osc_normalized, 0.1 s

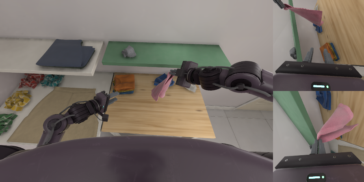R 493 -193 396, 71 32 -62, -70 25 -67, 2. L 398 120 297, 65 -57 -50, -38 33 -86, 35. Base. Head 0 58. Camera 123 2 801, 53 0 -85, 0 -100 0

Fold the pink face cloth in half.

[0.000, -0.006, -0.001, 0.000, 0.000, 0.000, 0.98, 0.000, -0.006, 0.000, 0.000, 0.000, 0.000, 0.36, -0.009, -0.152, -0.018, 0.000, 0.000]
